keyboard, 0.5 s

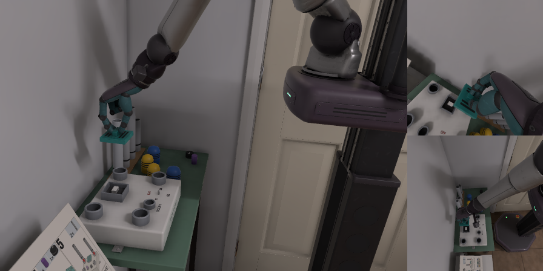R -201 325 802, 0 100 0, -99 0 10, 8, tips 16 35 124, 23 58 125, 6 57 125, -10 43 56, -22 42 51. Base. Camera 584, 3 38 93, 100 -8 0

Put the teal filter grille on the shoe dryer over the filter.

> a3 f101 s6 x8
